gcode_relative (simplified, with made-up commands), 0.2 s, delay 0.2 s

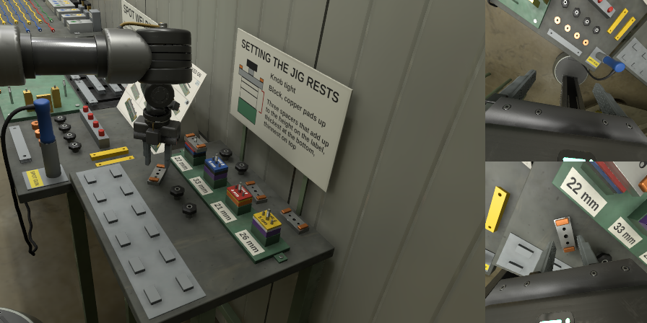R 532 -287 52, 0 0 -100, 50 -87 0, 42. L 352 160 349, 0 0 -100, 0 -100 0, 110. Base. Camera -126 -1008 683, 70 48 -53, 61 -79 10

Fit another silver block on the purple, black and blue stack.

T1 G91 G1 X0.1 Y0.2 Z-18.6
